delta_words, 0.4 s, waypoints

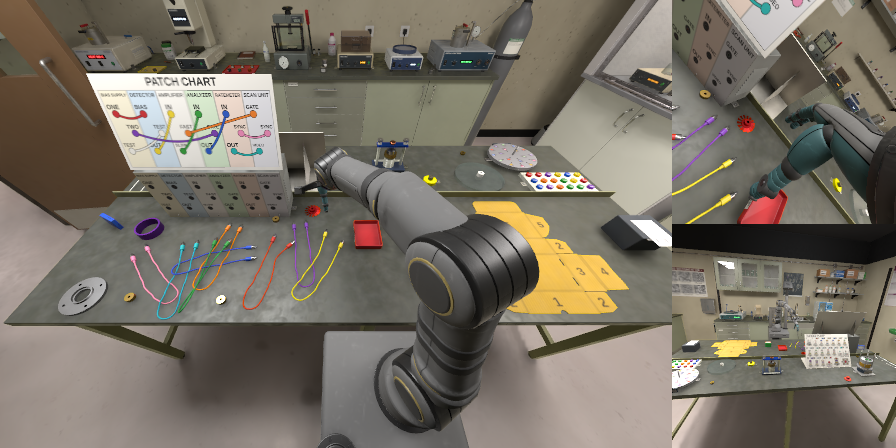R -36 455 493, -1 100 6, -16 -6 99, 81, tips 13 -15 101, 18 93 103, 4 93 104. Base. Head 0 50. Camera 688, 0 77 64, 100 0 0

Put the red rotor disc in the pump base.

R left 24 down 56 away 61 ccw 2 close 18t500514504i500480503m500479501 B500500500
